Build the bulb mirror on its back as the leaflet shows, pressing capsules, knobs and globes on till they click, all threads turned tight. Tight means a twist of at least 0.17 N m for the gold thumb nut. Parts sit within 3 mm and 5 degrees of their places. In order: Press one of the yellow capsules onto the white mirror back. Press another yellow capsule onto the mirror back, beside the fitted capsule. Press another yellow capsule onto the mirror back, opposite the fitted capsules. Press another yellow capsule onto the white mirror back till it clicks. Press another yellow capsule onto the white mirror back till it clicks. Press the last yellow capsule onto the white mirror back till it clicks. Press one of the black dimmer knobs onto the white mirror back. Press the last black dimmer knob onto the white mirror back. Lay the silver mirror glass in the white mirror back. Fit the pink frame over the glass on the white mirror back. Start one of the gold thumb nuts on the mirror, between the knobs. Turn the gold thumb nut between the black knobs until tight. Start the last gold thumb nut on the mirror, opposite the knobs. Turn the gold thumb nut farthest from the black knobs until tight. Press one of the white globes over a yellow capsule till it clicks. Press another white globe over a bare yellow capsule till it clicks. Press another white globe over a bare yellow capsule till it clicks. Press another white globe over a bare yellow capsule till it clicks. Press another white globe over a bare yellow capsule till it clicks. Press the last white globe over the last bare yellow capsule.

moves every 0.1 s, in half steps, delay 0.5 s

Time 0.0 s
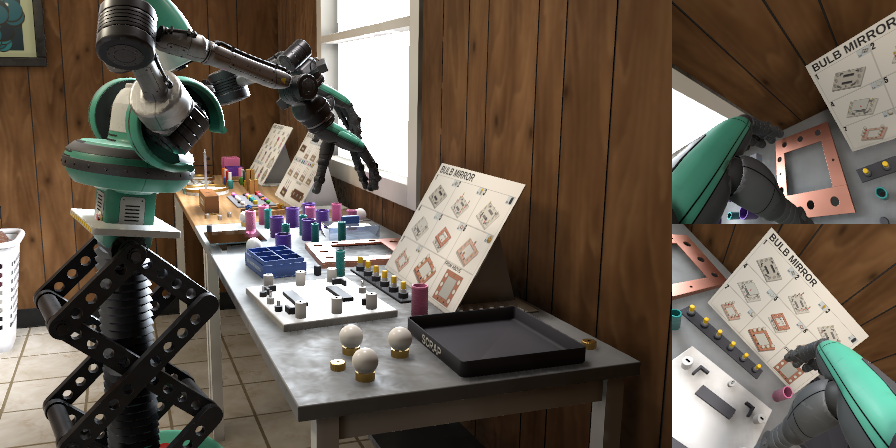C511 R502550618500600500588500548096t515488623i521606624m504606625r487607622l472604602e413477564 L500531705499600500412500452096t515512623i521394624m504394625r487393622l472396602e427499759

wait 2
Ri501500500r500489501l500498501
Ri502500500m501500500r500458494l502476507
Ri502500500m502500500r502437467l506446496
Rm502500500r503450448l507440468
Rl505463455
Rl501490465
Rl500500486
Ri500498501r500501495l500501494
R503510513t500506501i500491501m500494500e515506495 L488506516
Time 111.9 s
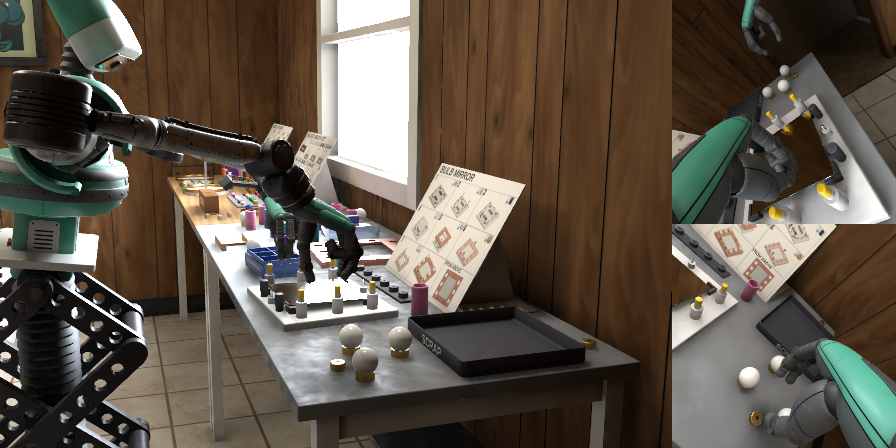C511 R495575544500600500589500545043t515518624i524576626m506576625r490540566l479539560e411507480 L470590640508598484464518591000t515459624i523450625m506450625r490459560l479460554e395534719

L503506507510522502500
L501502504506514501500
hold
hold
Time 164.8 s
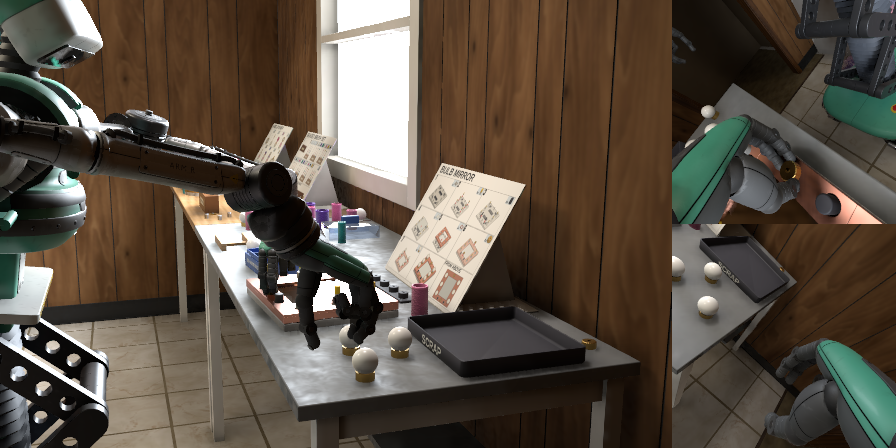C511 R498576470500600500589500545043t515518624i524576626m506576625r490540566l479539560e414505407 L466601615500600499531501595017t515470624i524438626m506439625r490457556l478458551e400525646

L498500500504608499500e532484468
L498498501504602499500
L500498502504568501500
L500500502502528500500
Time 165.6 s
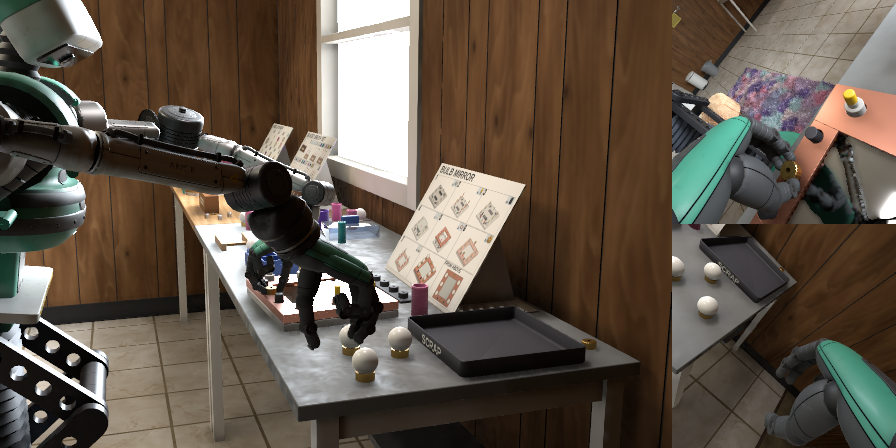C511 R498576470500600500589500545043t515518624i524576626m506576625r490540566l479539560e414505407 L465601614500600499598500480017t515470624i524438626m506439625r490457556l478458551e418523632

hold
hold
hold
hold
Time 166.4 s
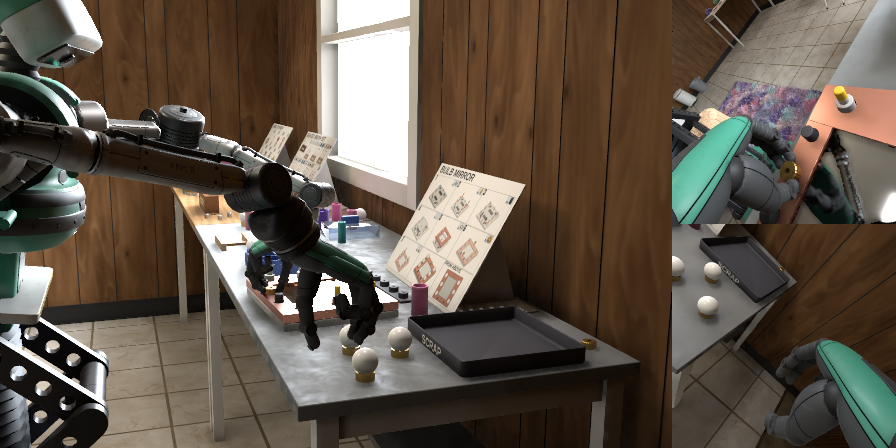C511 R498576470500600500589500545043t515518624i524576626m506576625r490540566l479539560e414505407 L465601615499600500597501477017t514471624i524439625m507438625r490457555l478458550e418522632

Lt500501500i500497500m500497500
L500500500t500502500i500497500m500497500
L500500500t501504500i500494500m500494500r500501502l500501501
Lr500502506l501502505
Lt501501500r500502504l501501504
Lr500502506l500500504
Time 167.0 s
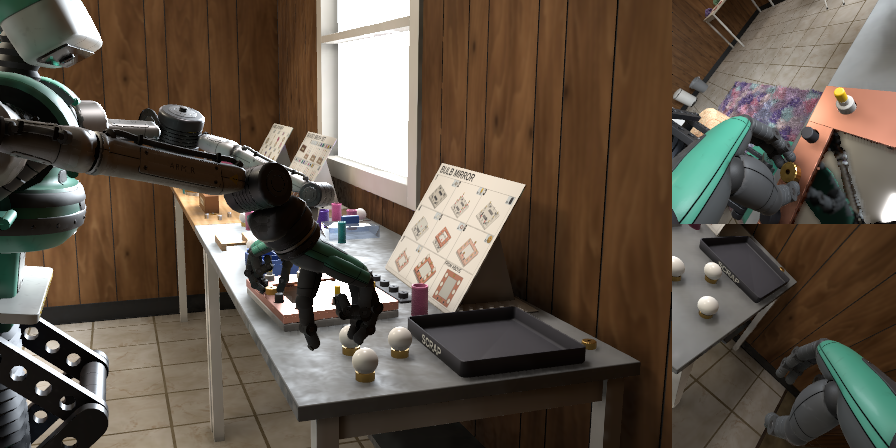C511 R498576470500600500589500545043t515518624i524576626m506576625r490540566l479539560e414505407 L465601615499600500597501477022t514474624i524437625m507436625r490457555l478458550e418522632

L500498500r500501505l500501504
L500496500l501501504
L500494500500480500500r500500502
L500496500500438500500r500500502e494506507
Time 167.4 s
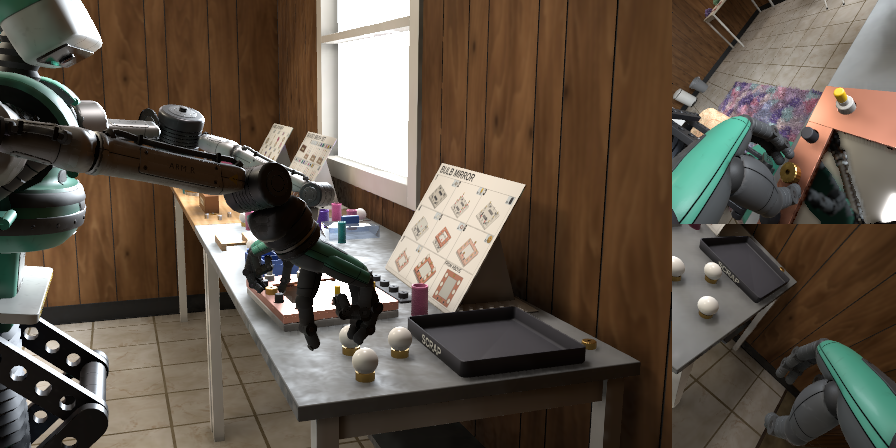C511 R498576470500600500589500545043t515518624i524576626m506576625r490540566l479539560e414505407 L465601615499600500597501477031t514477625i524431625m507430625r490458559l478460554e418522632

L500500500500406500500r500500501l500500501
L500500502500394500500
L500500502498392500500e458508538
L500498502498390500500
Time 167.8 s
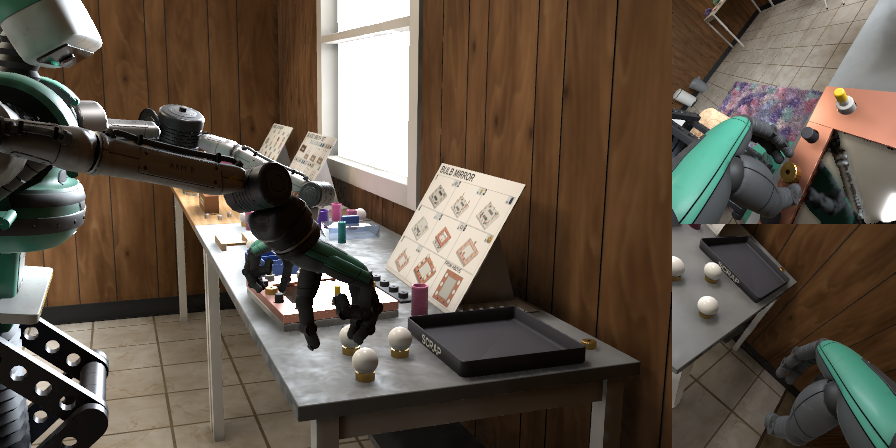C511 R498576470500600500589500545043t515518624i524576626m506576625r490540566l479539560e414505407 L465600615499600500598501479031t515477624i524431625m507430625r490460565l479461558e418522632

L500498500498390500500
L498500500498392500500e424498554
L500498502498392500500
L500498502498390500500
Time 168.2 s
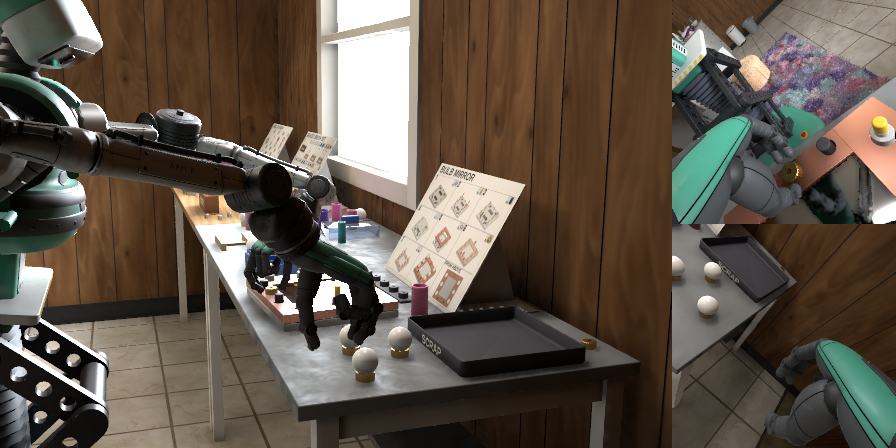C511 R498576470500600500589500545043t515518624i524576626m506576625r490540566l479539560e414505407 L465600615499600501590500544031t515477624i524431625m507430625r490460566l479461559e412525637

L500498502498390500500e407486540
L498498500500392498500
L498498500500398498500
L498500500499414498500
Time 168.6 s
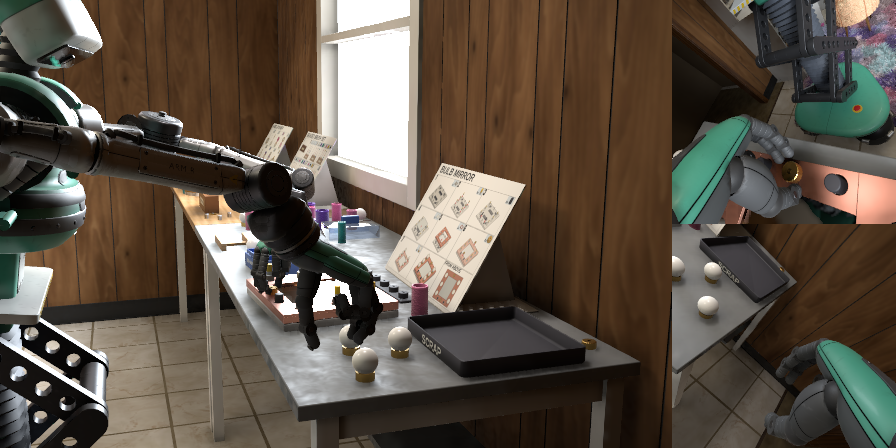C511 R498576470500600500589500545043t515518624i524576626m506576625r490540566l479539560e414506407 L465600615499600501530499595031t515477624i524431625m507430625r490460566l479461559e397525648

L500500500499426498500e461484507
L500498498500430498500
L499498498498432500500
L497500497498434500500
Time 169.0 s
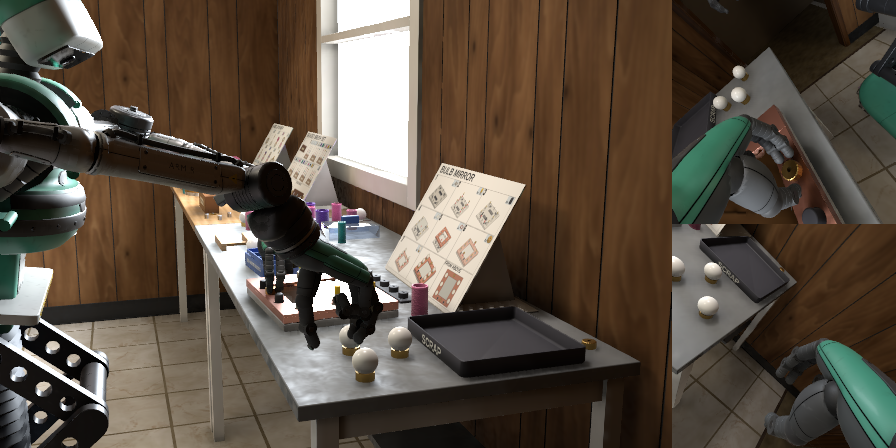C511 R498576470500600500589500545043t515518624i524576626m506576625r490540566l479539560e414505407 L465600615499600501453498588031t515477624i524431625m507430625r490460566l479461559e380522654

L498500500500434500500
L500500500500428500500
L502500500500420500500
L502500500502412500500
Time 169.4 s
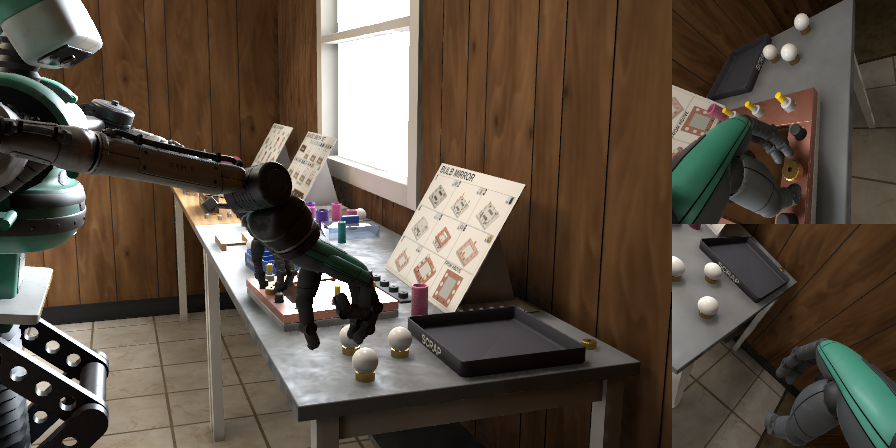C511 R498576470500600500589500545043t515518624i524576626m506576625r490540566l479539560e414505407 L465600615499600501413499550031t515477624i524431625m507430625r490460566l479461559e373519656

L502500500502402500500
L502500500502394500500e580510482
L500500500502392500500
L500500500502390500500
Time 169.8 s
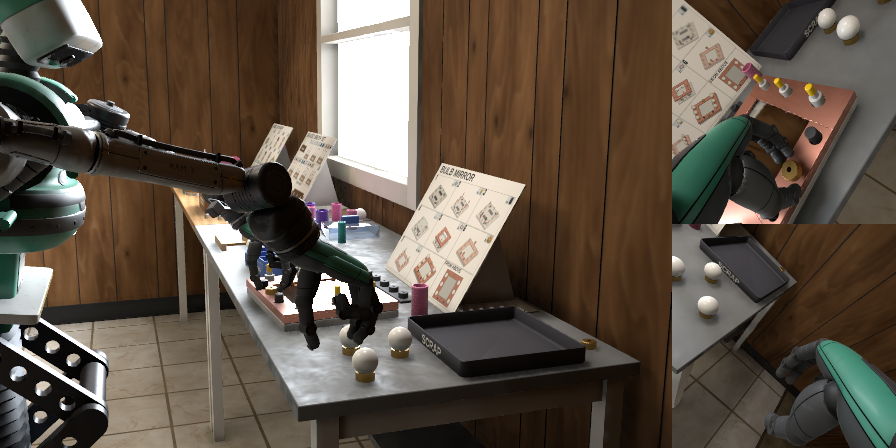C511 R498576470500600500589500545043t515518624i524576626m506576625r490540566l479539560e414505407 L465600615499600499400499500031t515477624i524431625m507430625r490460566l479461559e373521655

L498504500501390502500e591524455
L497504497501412504500
L497502497501454504500
hold
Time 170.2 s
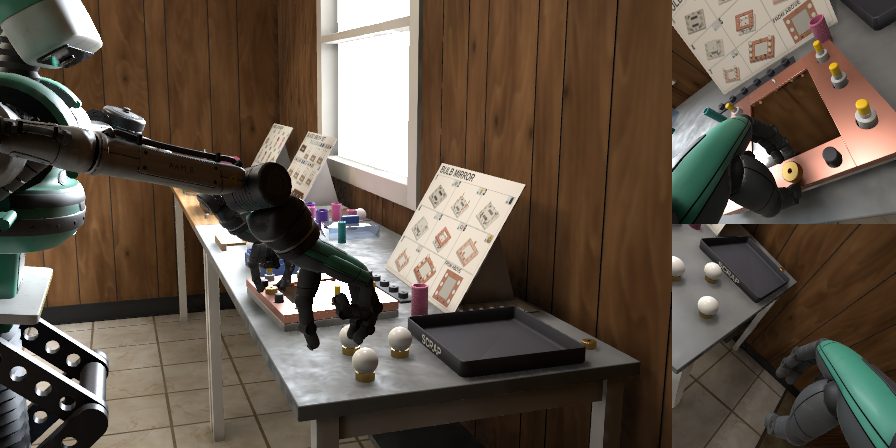C511 R498576470500600500589500545043t515518624i524576626m506576625r490540566l479539560e414505407 L465600615500600499425499434031t515477624i524431625m507430625r490460566l479461559e388524652

hold
L500500500500500500500
hold
hold
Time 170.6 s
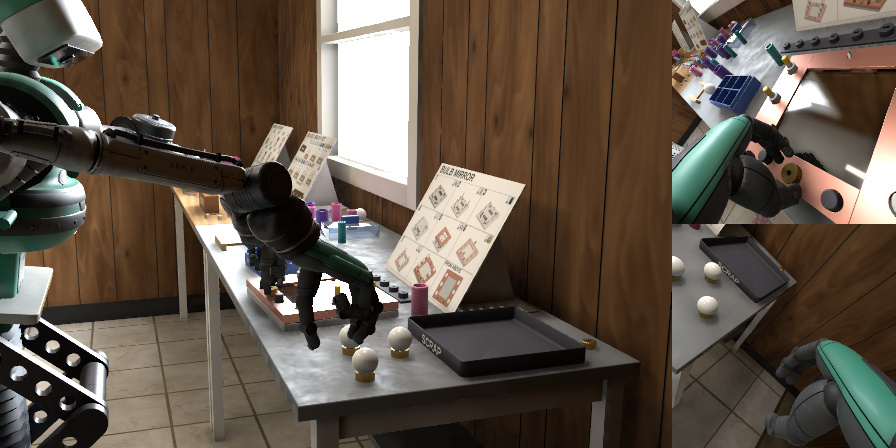C511 R499576470500600500589500545043t515518624i524576626m506576625r490540566l479539560e414505407 L465601615500600500484500401031t515477624i524431625m507430625r490460566l479461559e401528645

hold
hold
hold
L500502500
hold
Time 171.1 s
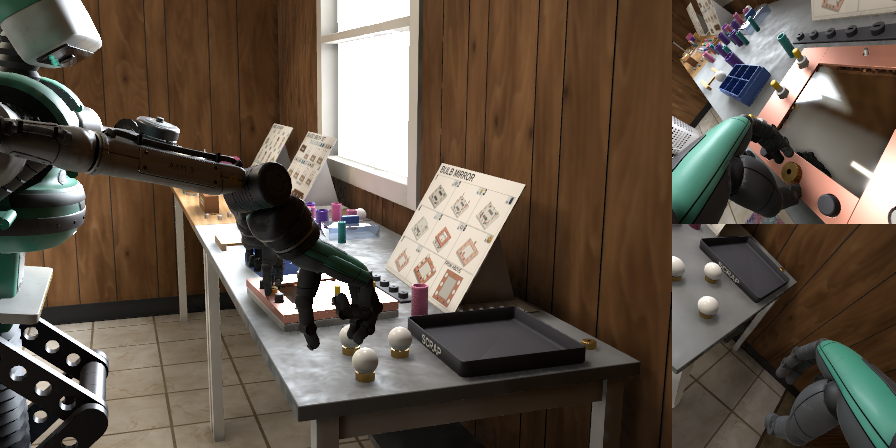C511 R498576470500600500589500545043t515518624i524576626m506576625r490540566l479539560e414505407 L465601615500600500487500401031t515477624i524431625m507430625r490460566l479461559e402529645

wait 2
L499498498t500494500i499505500m499505500
L501496496
Lt500495500i500505500m500505500
L500500500t500495500i500505500m500505500
Lt501500500i500505500m500505500
Li499500500m500506500
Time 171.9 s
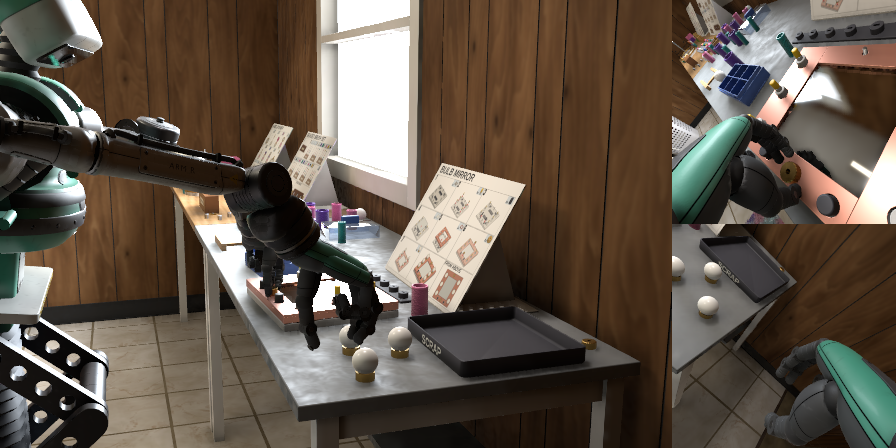C511 R498576470500600500589500545043t515518624i524576626m506576625r490540566l479539560e414505407 L465601615500600500487500401031t515476624i524431625m507430625r490460566l479461559e402529645

L498500500500508500500t501492498i499503499m500503499
L500500498500524500500t501483495i499507498m500505497r500500497l500500497
L500500500500556500500t502477492i499510496m499508495l501500497
L500500500500588498500t501482494i499509497m500507496r500500497e434476538
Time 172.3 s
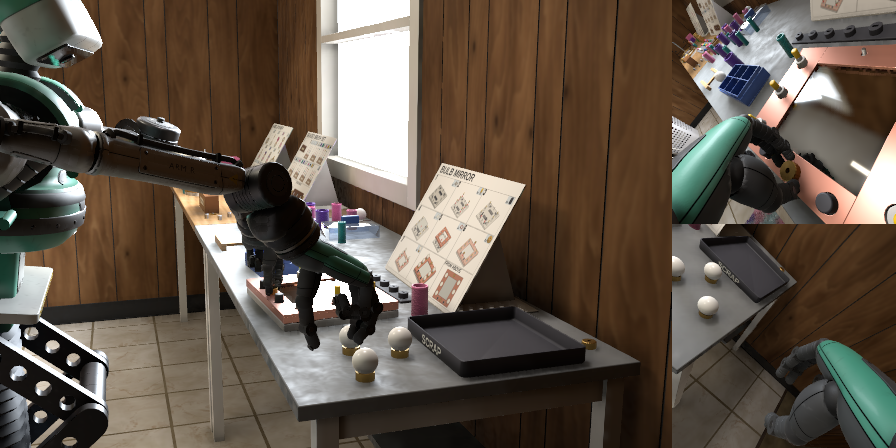C511 R498576470500600500589500545043t515518624i524576626m506576625r490540566l479539560e414505407 L465601614500600500487500401019t515471625i524437626m506436626r490460566l479461559e402529644

L500498502500602498500r500500497l501499498
L500498500500606500500t501481494i498509497m500508497l501499498
L502498500498608500500r500500497l500500498
L502498500499606498500r500500497l500500498e424480519
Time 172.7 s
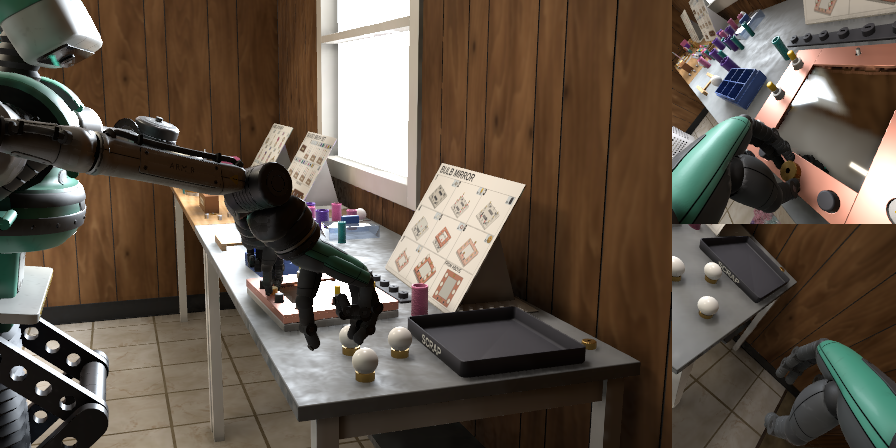C511 R498576470500600500589500545043t515518624i524576626m506576625r490540566l479539560e414505407 L465601614499600500474500404017t515469624i524437626m506438625r490460564l479461558e398528647

L500498500499594498500l500500498
L500498498499582498500r500499497l500499498e470480505
L500498498499574498500
L502498499500568498500
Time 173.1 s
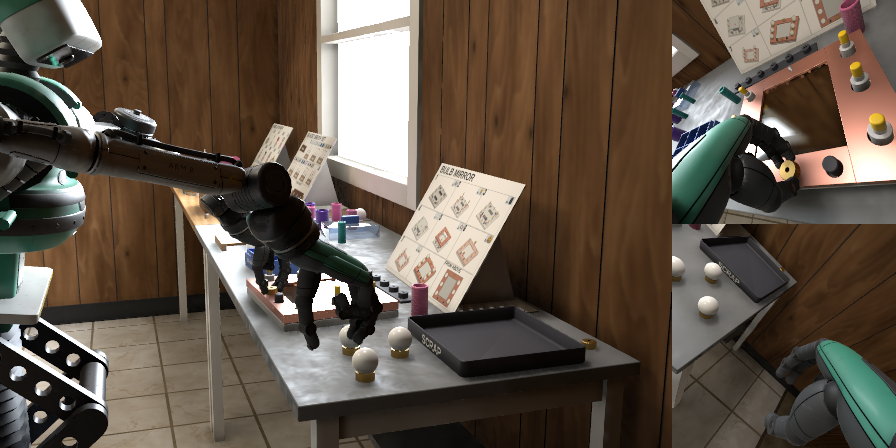C511 R498576470500600500589500545043t515518624i524576626m506576625r490540566l479539560e414505407 L465601614499600500415499447016t515469624i524438625m506438625r490460561l479460555e380524654

L502498500500564498500t501481494r499499499l500499499
L502496500500562498500
L502498499500564500500
L502498499500570500500t500481493r500498499
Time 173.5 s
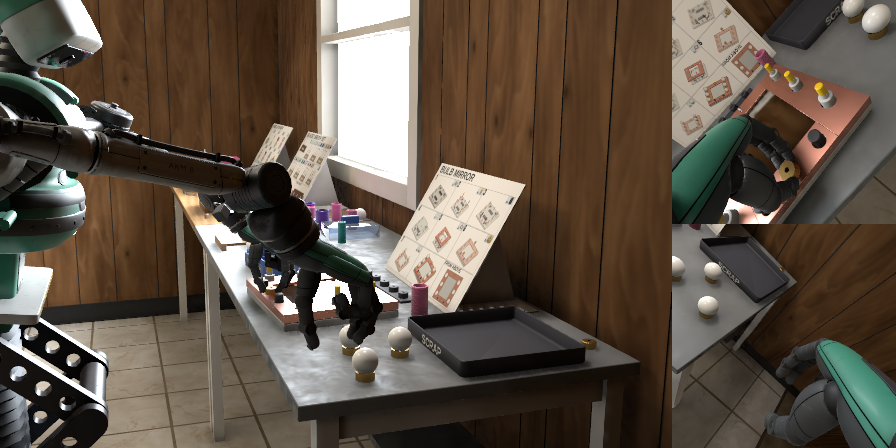C511 R498576470500600500589500545043t515518624i524576626m506576625r490540566l479539560e414505407 L465601614499600500401499512016t515469624i523438625m506438625r490459558l479460552e373519656

L500496498500574500500
L500496498500586500500
L500498498500598500500
L501498496500606500500
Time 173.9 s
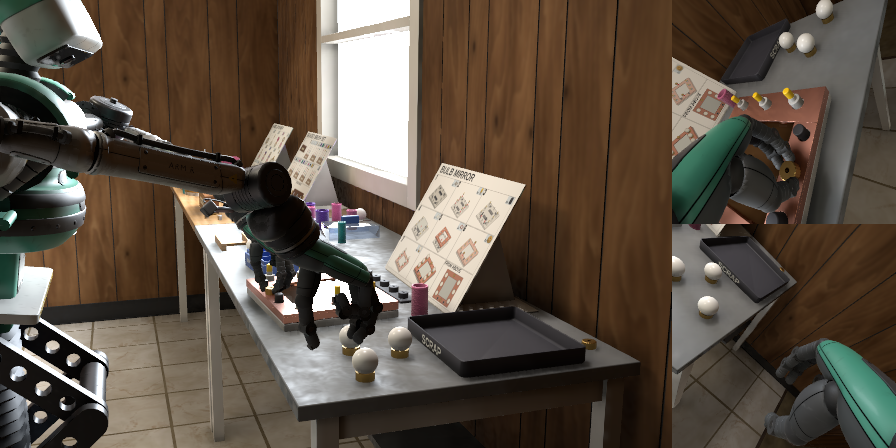C511 R498576470500600500589500545043t515518624i524576626m506576625r490540566l479539560e414505407 L465601615500600500417500556016t515469624i523438625m506438625r490458557l478459551e375519655

L501496496500608500500e591514462
L501498496500608500500
L501498496501608502500e588504449
L499498496501608502500t498481494i499509497
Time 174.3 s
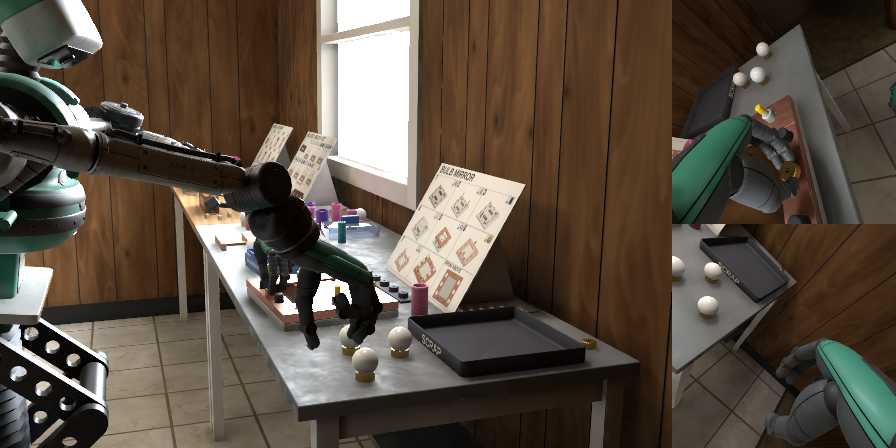C511 R498576470500600500589500545043t515518624i524576626m506576625r490540566l479539560e414505407 L465601615500600501462499592016t515469624i523438625m506438625r490457556l478458551e385523653

L499498496504608501500e570498448
L499498496504608501500
L499498498504608501500e547488458
L499498498504608501500
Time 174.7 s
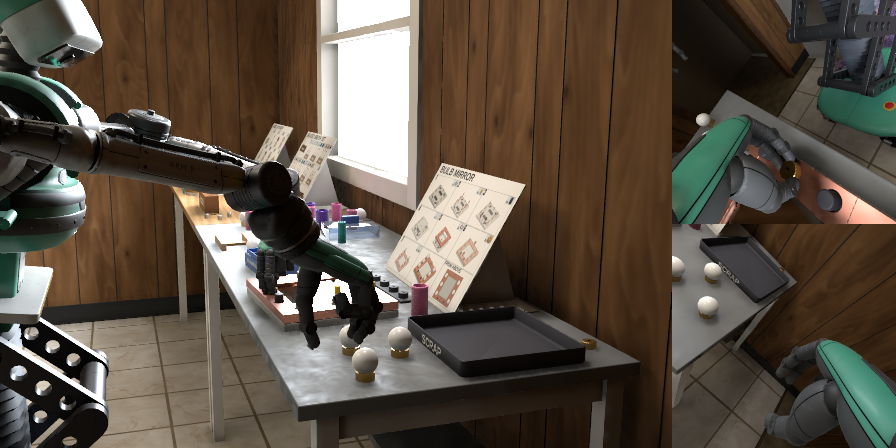C511 R498576470500600500589500545043t515518624i524576626m506576625r490540566l479539560e414505407 L465601615501600499538500592016t516469624i523438625m506438625r490457556l478458551e403525644

L499498498504606501500
L499498498503572503500e511484486
L497498497503530503500
hold
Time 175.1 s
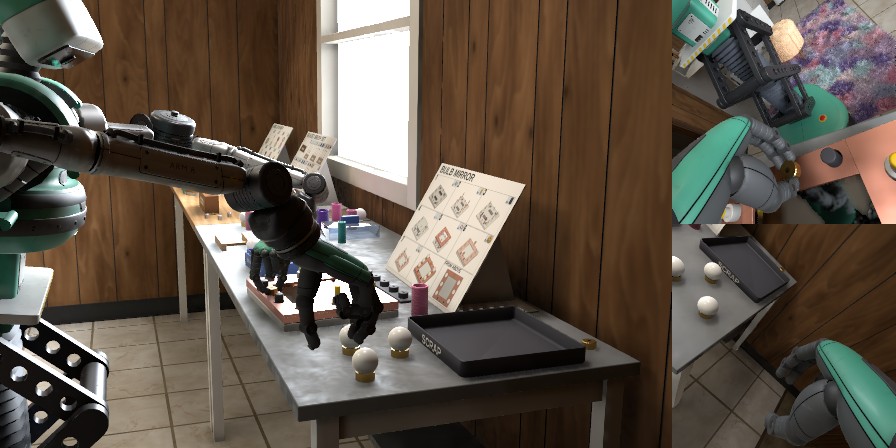C511 R498576470500600500589500545043t515518624i524576626m506576625r490540566l479539560e414505407 L466601615501600499592499538016t515469624i524438625m506439625r490457556l478458551e415524635

hold
Lt499489497i499506499m500505498
Lt500498500i500501500m500501500
Lt500501500i500499500m500499500
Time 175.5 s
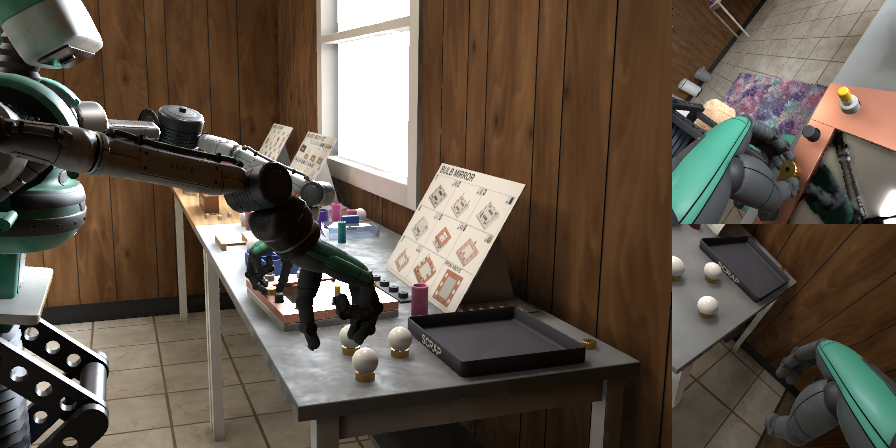C511 R498576470500600500589500545043t515518624i524576626m506576625r490540566l479539560e414505407 L466601615500600499598499478016t515469624i524438625m506438625r490457556l478458551e418521632

L498498500t500501500i500498500m500498500
Lt499501500i500498500m500498500
Lt500502500i500498500m500497500
L498500500500500500500t500505500i500495500m500494500r500502502l500501501
Li499496500r500501504l501503503
Lr500503504l501502505
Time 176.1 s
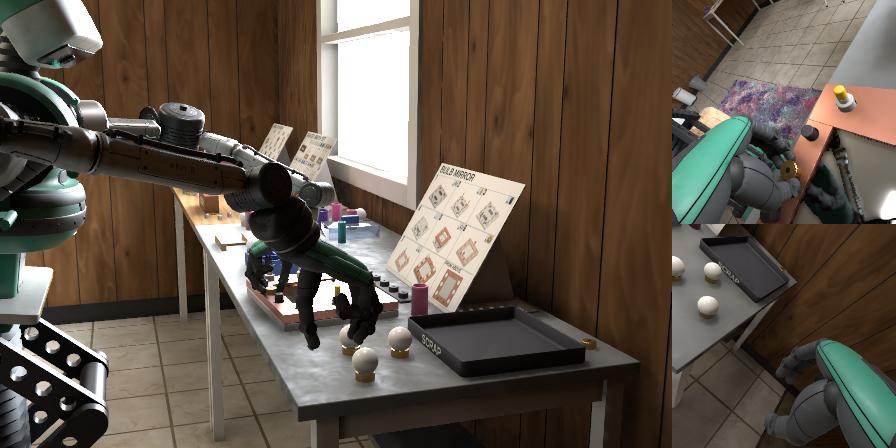C511 R498576470500600500589500545043t515518624i524576626m506576625r490540566l479539560e414505407 L465601614500600499597500477019t515471625i525436625m506437625r490457556l478458551e418521632

Lr500501506l500501503
L500498502r500500504l500500502
L500494502r500500504l500500502
L500492500500484500500
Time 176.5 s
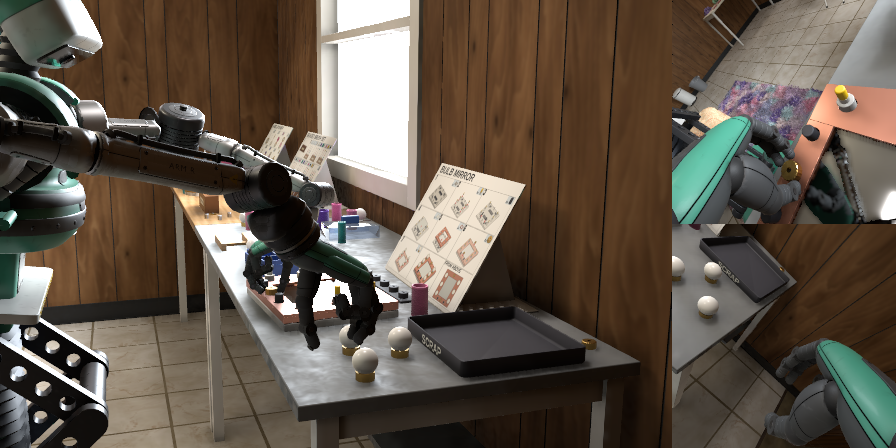C511 R498576470500600500589500545043t515518624i524576626m506576625r490540566l479539560e414505407 L465601614500600500597500477029t515475625i524431625m506431625r490458558l478460552e418522632

L500496500500444500500r500500502l501500502
L500500500500408500500
L500500500500394500500r500500501l500500502e473512527
L500498502498392500500
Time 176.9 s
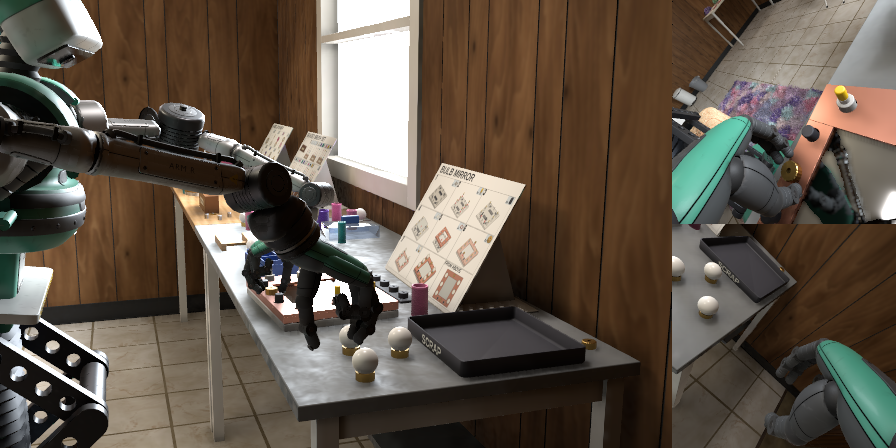C511 R498576470500600500589500545043t515518624i524576626m506576625r490540566l479539560e414505407 L465601614500600500597500477031t515476625i524431625m506430625r490459564l478461556e418521632

L500496502498392500500l500500501
L500498500498392500500e437500549
L500498500498390500500
L500498502498390500500
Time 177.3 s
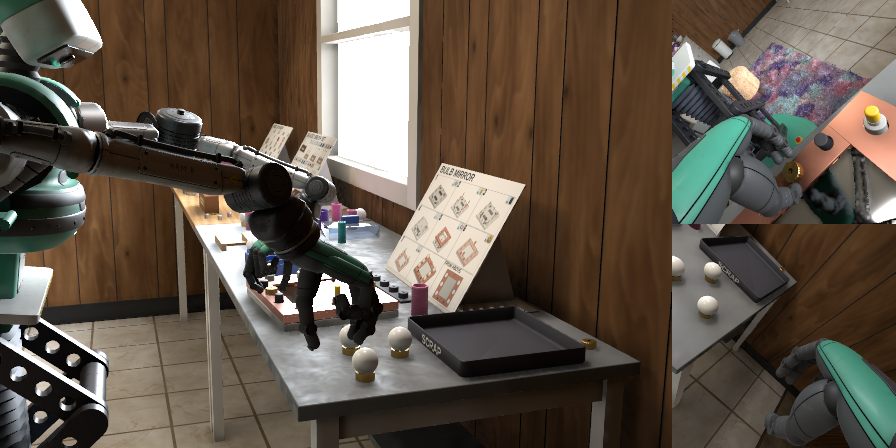C511 R498576470500600500589500545043t515518624i524576626m506576625r490540566l479539560e414505407 L465600614500600501594500534031t515476625i524431625m506430625r490459566l479461559e415524635

L500500502498392500500e409492547
L500498500499392498500
L500496500499392498500
L498498500499398498500e423480523
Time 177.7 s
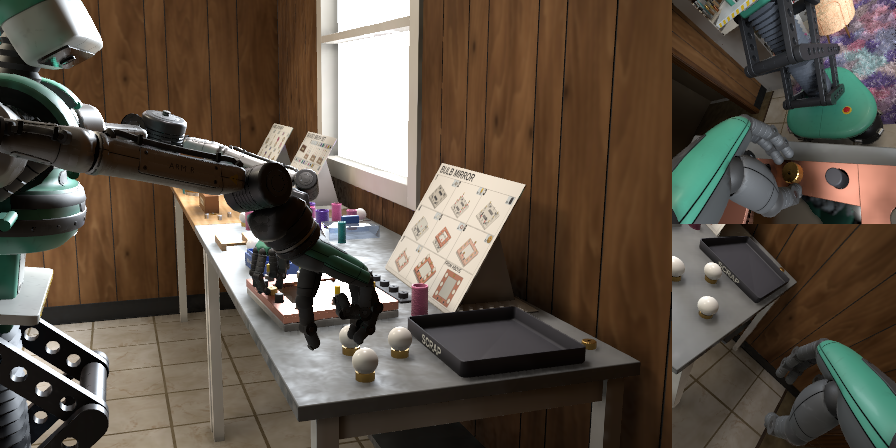C511 R498576470500600500589500545043t515518624i524576626m506576625r490540566l479539560e414505407 L466600614500600501541499591031t515476625i524431625m506430625r490460566l479461559e402525645

L498498500499412498500
L500498498499424498500
L500500498498430500500
L499498498498434500500
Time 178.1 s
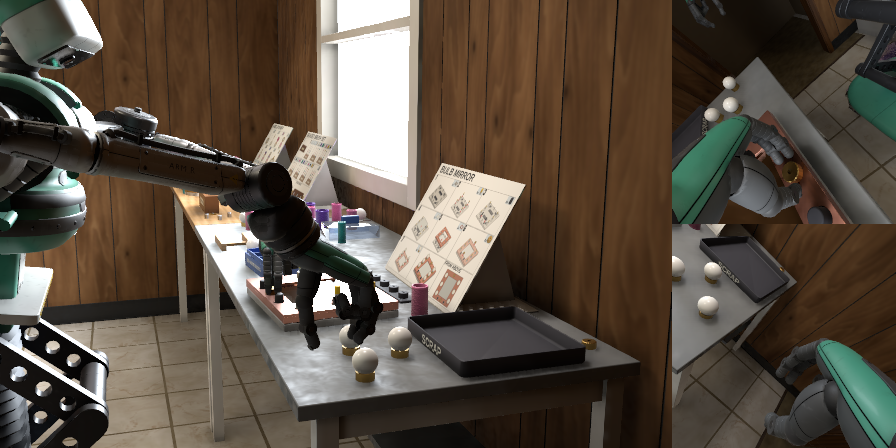C511 R498576470500600500589500545043t515518624i524576626m506576625r490540566l479539560e414505407 L465600615499600501463499593031t515476625i524431625m506430625r490460566l479461559e384523653

L499498498498436500500
L498500500500436500500
L500500500500430500500
L502500500500422500500
